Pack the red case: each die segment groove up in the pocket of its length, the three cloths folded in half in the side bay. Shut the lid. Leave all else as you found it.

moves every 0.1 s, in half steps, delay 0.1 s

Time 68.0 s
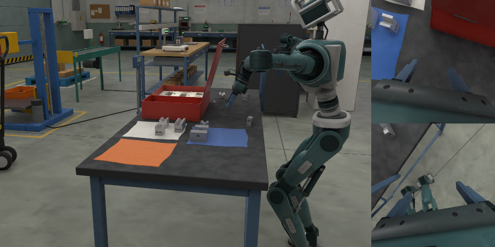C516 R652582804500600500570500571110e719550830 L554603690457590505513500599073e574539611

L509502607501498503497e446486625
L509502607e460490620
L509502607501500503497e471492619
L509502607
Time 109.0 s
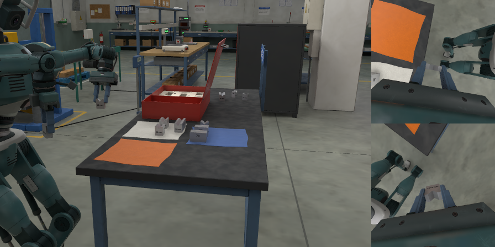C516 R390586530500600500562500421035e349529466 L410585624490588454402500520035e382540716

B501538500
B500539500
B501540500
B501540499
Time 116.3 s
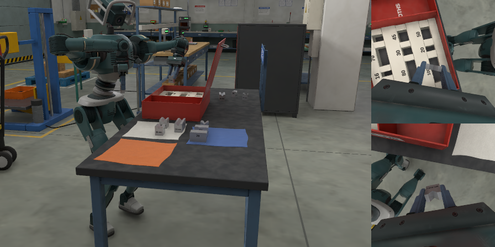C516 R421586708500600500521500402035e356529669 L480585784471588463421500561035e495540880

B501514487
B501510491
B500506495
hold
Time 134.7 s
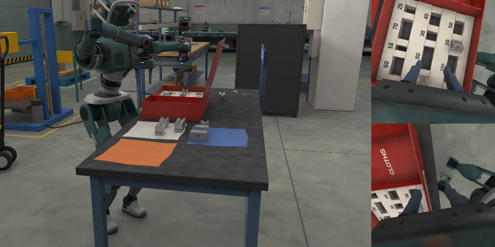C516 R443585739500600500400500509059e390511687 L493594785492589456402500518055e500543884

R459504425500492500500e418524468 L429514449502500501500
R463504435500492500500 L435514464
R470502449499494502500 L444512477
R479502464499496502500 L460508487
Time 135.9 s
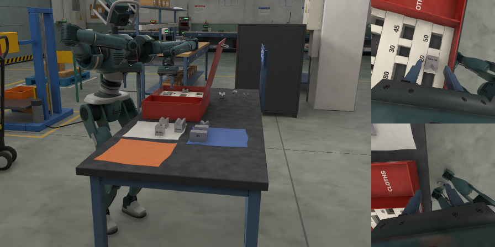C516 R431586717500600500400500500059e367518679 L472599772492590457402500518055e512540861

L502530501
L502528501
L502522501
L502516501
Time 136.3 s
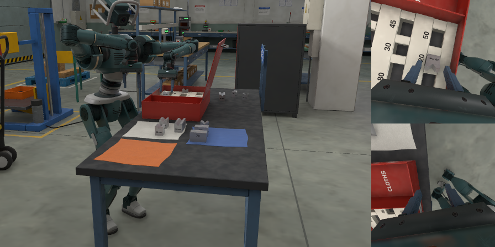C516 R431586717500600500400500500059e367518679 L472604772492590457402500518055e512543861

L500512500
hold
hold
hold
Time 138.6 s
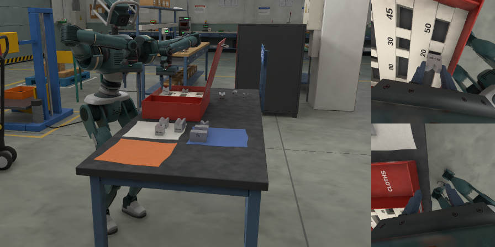C516 R431586717500600500400500500059e367519679 L473600772500600497401501517035e513531833

L499502493536500494500
L497502492536500492500
L497500492534500493500
L497500492529500493500e479496440
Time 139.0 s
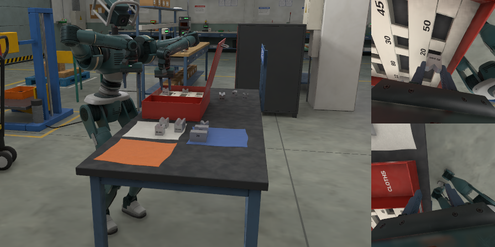C516 R431586717500600500400500500059e367519679 L472600770506596528401501517035e510529816

L498500495524500495500
L500500496517500497500
L501500498512500499500
L501500498
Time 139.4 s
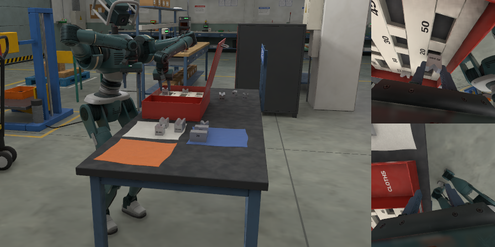C516 R431587717500600500400500500059e367518679 L472600769509589545402501517035e506529805

L500500500503500499500
hold
hold
L500500500
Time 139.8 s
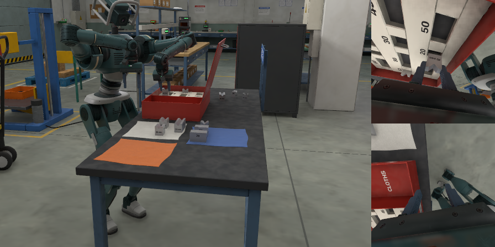C516 R431586717500600500400500500059e367518679 L472600769510588547402501517035e505530804

L502502501
L502506501
L502508501
L502510501
L500510500
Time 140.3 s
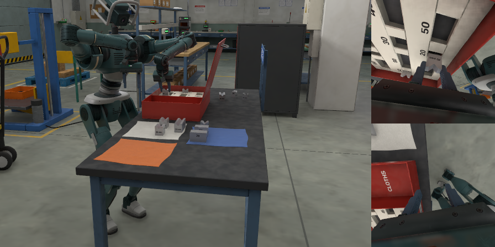C516 R431586717500600500400500500059e367518679 L472601769510588547402501517035e505530804

L500508500
L500510500
L500512500
L500514500
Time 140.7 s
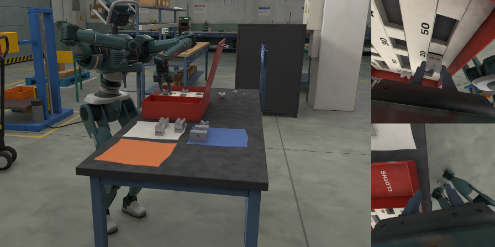C516 R431586717500600500400500500059e367518679 L473602769510587548402501517035e505531803

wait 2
L500512500
L500508500
L500504500497500501500
L500498500
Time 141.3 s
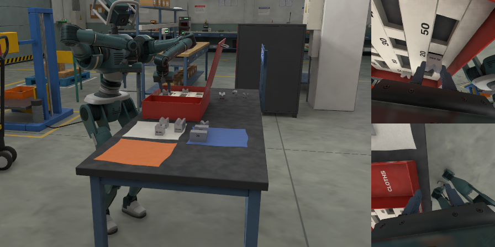C516 R431587717500600500400500500059e367518679 L473602769509587548402501518035e505531803

L500494500
L500490500498500499500
L498492499494500499500
L499496497488500501500
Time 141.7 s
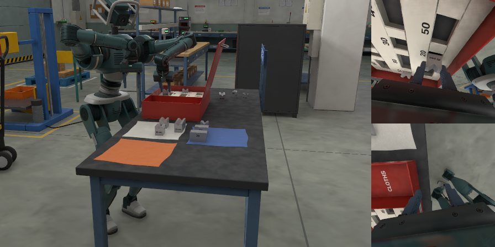C516 R431586717500600500400500500059e367518679 L473601769509588547402501518035e505531804

L499498497488500503500
L500500500490500502500
L500506500
L500510500497500501500
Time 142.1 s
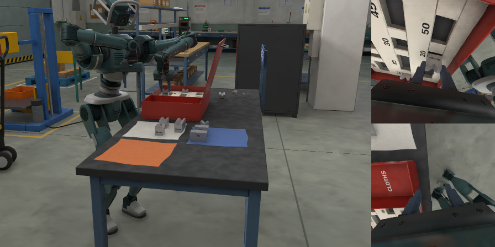C516 R431586717500600500400500500059e367518679 L473601769508591540402501517035e507530808

L498512499e499500497
L500508500
L500506500
L500506500
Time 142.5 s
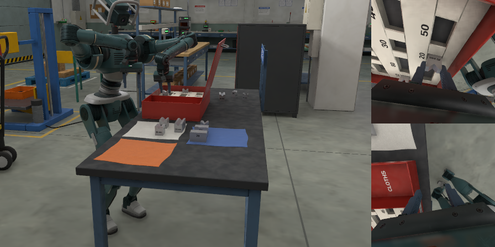C516 R431586717500600500400500500059e367518679 L472603769508592539402501518035e507530808

hold
hold
hold
L500500500
L500504500
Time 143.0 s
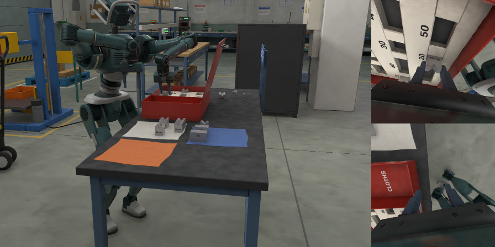C516 R431586717500600500400500500059e367518679 L472604769508592539402501517035e507531807

L500506500
L500506500
L500508500
L498508499
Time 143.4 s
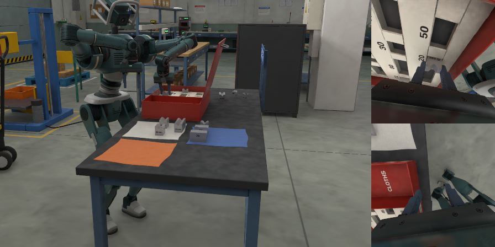C516 R431586717500600500400500500059e367518679 L472606769508592539402501518035e507532807

L498506499
L500504500
hold
hold
R500500500 L500506500498500499517
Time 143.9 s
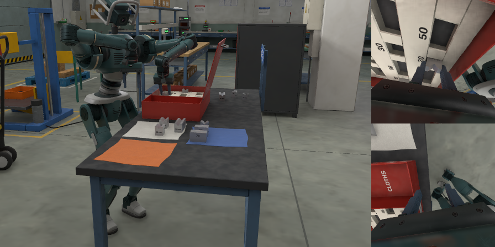C516 R431586717500600500400500500059e367518679 L472606769508592539402501518035e507532807

hold
hold
L500500500500500500500
hold
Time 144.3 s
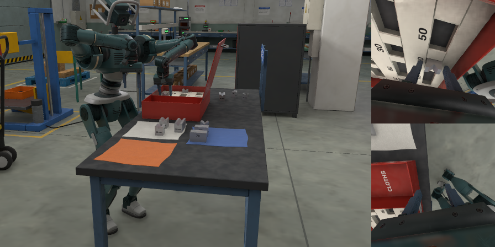C516 R431586717500600500400500500059e367518679 L472607769508592539402501518052e507533807

hold
L500478500
L503456503
L515440515496500500500
L532438532490500502503
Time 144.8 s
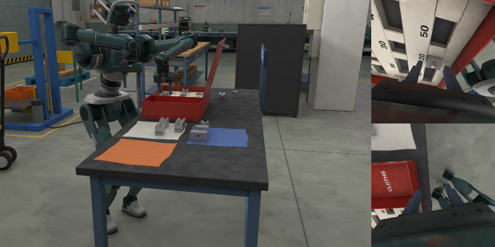C516 R431586717500600500400500500059e367518679 L473603769508592539402501518052e507530808

L550456551486498502500e524476603
L564480563483498503504e524494622
L569494570481498503500e518504637
L571494571481498503500
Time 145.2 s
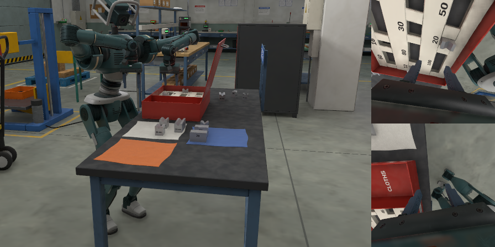C516 R431586717500600500400500500059e367519679 L482594778506595530401501517057e512526828

L570492569481498504500
L570492569481498504503
L569494570483498503500
L569498570484498502500
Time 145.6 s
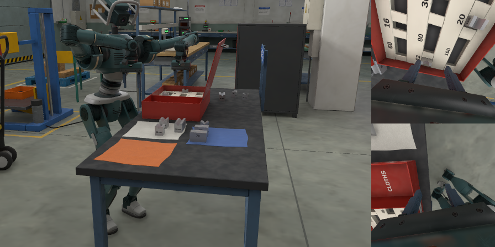C516 R431586717500600500400500500059e367518679 L497592793502599515401500515060e511531858

L569502570488496501500
L569504572491496500500
L570506573494498499500
L571508571494498499500
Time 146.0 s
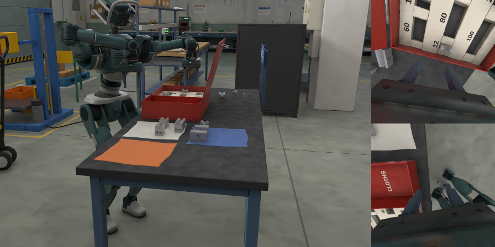C516 R431586717500600500400500500059e367518679 L512592808500600505401500513060e502539880

L578512561494496499500
L585514545496496500503
L592518519497498501500
L597522497498498499500e527486464
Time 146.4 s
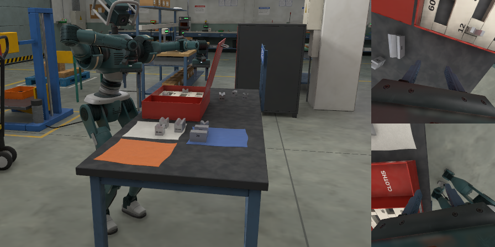C516 R431586717500600500400500500059e367518679 L528595822500600500401500511062e496544889

L599526485e535478450
L596524481501498498500
L581520479
L565516483501498498500
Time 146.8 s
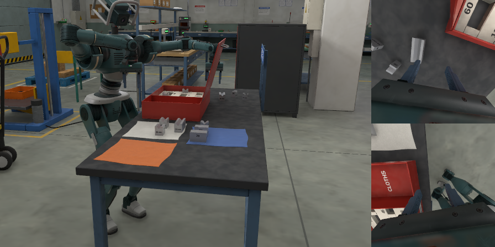C516 R431586717500600500400500500059e367518679 L549600820500600500400500510063e503540880

L548512486
L533508490
L516504494
hold
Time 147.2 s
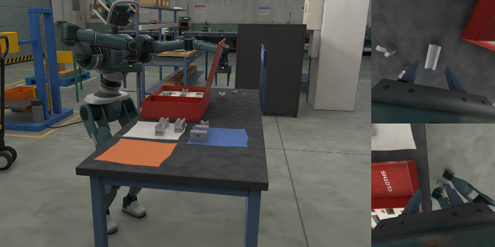C516 R431586717500600500400500500059e367518679 L560603818500600500400500509063e508540871

hold
L500500500
L500502500
L500512500
L500528500
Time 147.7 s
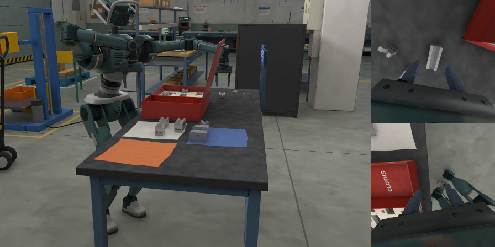C516 R431586717500600500400500500059e367518679 L560603817500600500400500509063e508540871

L500546500
L498556499
L498552499
L498542499
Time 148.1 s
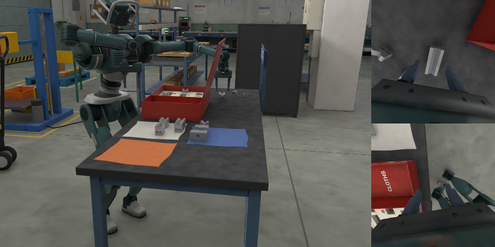C516 R431586717500600500400500500059e367518679 L560612817500600500400500509063e508542870

L498530499
L500522500
L500512500
hold
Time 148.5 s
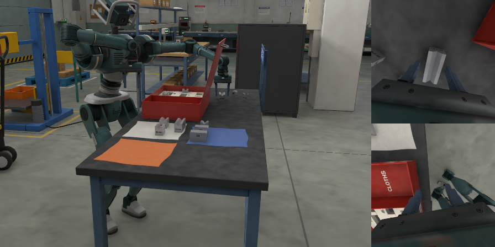C516 R431586717500600500400500500059e367518679 L560619817500600500400500509063e509544869

hold
L500500500499500502460
L500500500499500502460
L500500500500500500460
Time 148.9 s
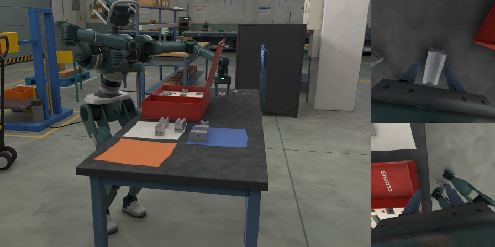C516 R431586717500600500400500500059e367518679 L560619817500600500400500509057e509545869

L500500500500500500460
L500498500500500500461
Le498490499
hold
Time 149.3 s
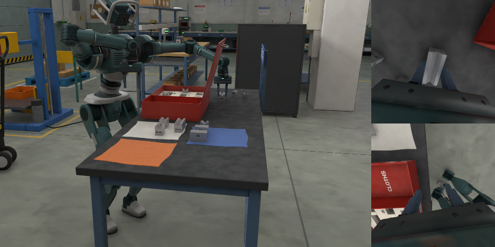C516 R431586717500600500400500500059e367518679 L560619817500600500400500509036e509545869

hold
hold
hold
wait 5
L500476500
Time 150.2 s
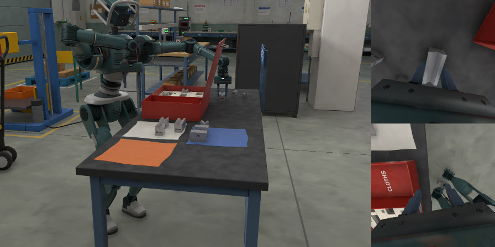C516 R431586717500600500400500500059e367519679 L560619817500600500400500509036e509543869

L498452499
L494420499
L480400500
L455410504499502497500
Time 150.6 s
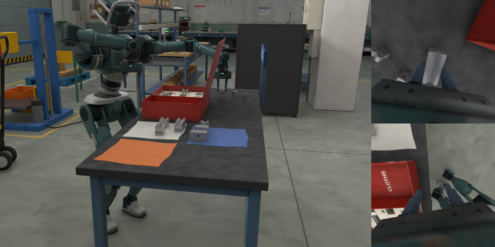C516 R431586717500600500400500500059e367519679 L559609818500600500400500509036e508542871

L427434507498506499500
L407454511500506500500
L403460511500506500500
L401466511500506500500
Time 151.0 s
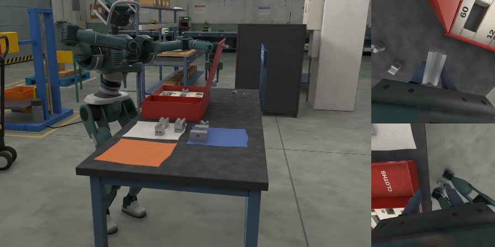C516 R431586717500600500400500500059e367519679 L543596819501600500401501512036e502541881

L403466507499506502500
L404468494499506502500
L407472478500506500500
L419480451e513478480
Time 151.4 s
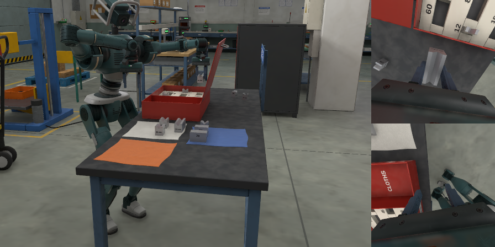C516 R431586717500600500400500500059e367519679 L523590820500600500401500516036e496543889

L433488424
L446494410
L449498407
L452496406
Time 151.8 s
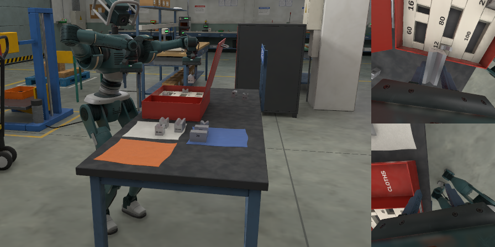C516 R431586717500600500400500500059e367518679 L510589804501600500402501517036e502538881

L452496406499500502500
L455506410e532472405
L460520419e524480412
L473536448e515498441
